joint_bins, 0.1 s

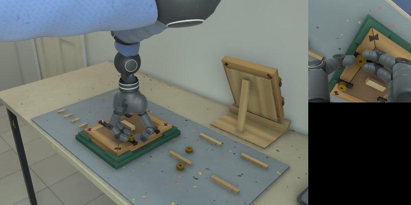R joints 98 44 -116 114 -70 -3 41, 678 -244 61, 1 0 -100, -46 89 -1, 13, tips 0 -19 158, 15 16 159, -15 17 160. Torso joints 722. Base. Camera 154 -921 614, 61 66 -44, 73 -68 -1

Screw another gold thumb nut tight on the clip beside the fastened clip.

125 128 131 128 126 127 165 1 128 128 128 128 128 128 128 128 128 129 128 128 128
